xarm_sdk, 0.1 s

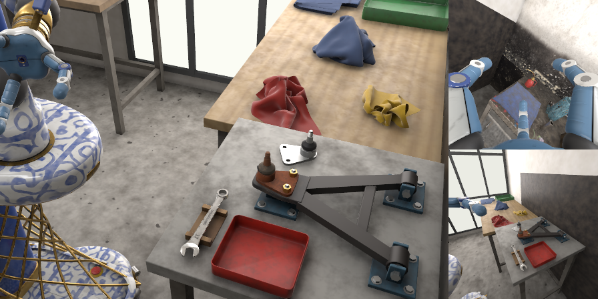R 358 -258 449, 45 -89 -7, -89 -45 0, 111, tips 0 -66 147, 54 31 147, -54 31 147. Base. Camera 823 -692 801, -26 74 -62, 94 33 0
arm.set_servo_cartesian([358.2, -258.1, 449.3, 179.1, -86.0, -62.2])
arm.set_gripper_position(663)
arm.move_thumb(0.0, -65.7, 146.8)
arm.move_index(53.9, 31.2, 146.9)
arm.move_middle(-53.9, 31.2, 146.9)
base.move(0.0, 0.0, 0.0)

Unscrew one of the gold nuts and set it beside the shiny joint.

arm.set_servo_cartesian([358.2, -258.0, 449.2, 179.0, -86.0, -62.0])
arm.set_gripper_position(558)
arm.move_thumb(0.0, -58.7, 146.8)
arm.move_index(43.9, 25.2, 146.9)
arm.move_middle(-43.9, 25.2, 146.9)
base.move(1.7, 1.7, 0.0)
